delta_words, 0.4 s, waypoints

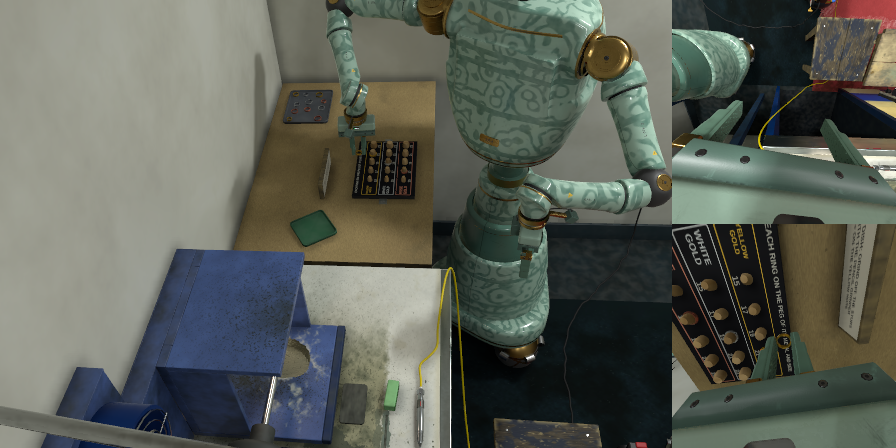R -54 1290 1549, -1 100 0, -100 -1 3, 20. L 348 1219 1022, 1 100 0, -31 0 -95, 110. Base. Camera 1358, -7 72 69, 100 10 0

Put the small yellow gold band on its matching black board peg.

R right 31 down 13 near 44 tipaway 0 close 20 L right 0 B500500500
